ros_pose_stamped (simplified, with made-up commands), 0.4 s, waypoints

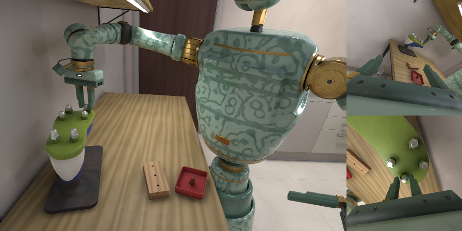R 492 -357 223, 1 0 -100, 51 -86 1, 26. L 457 302 202, 39 -91 -15, -81 -42 40, 110. Base. Camera 780 278 497, -70 -59 -41, -67 74 8
right_pose: {position: {x: 0.4919, y: -0.3569, z: 0.2230}, orientation: {x: 0.964, y: 0.267, z: 0.003, w: 0.003}}
right_gripper: {position: 0.0259}
left_pose: {position: {x: 0.4568, y: 0.3024, z: 0.2015}, orientation: {x: 0.707, y: -0.275, z: 0.459, w: 0.463}}
left_gripper: {position: 0.1100}
base: {forward: 0.0000, left: 0.0000, turn_left: 0.000}

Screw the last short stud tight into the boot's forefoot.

right_pose: {position: {x: 0.4924, y: -0.3574, z: 0.2229}, orientation: {x: 0.781, y: 0.625, z: 0.002, w: 0.004}}
left_pose: {position: {x: 0.4568, y: 0.3022, z: 0.2016}, orientation: {x: 0.707, y: -0.275, z: 0.459, w: 0.462}}
